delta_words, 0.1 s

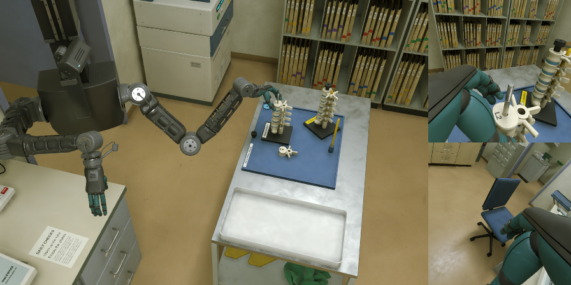R -423 1278 939, 3 100 -2, 9 -3 -100, 96, tips 15 -12 123, 21 106 124, 4 106 125, -13 107 122. L 269 1390 1576, 59 77 -24, -39 1 -92, 63, tips 15 -8 124, 23 -86 126, 6 -86 125, -10 -40 66. Base. Camera 1604, -1 72 69, 100 2 0

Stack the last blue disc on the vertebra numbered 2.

R right 0t500500500 L left 15 up 10 away 5 open 1t500501500m500500500r500500500
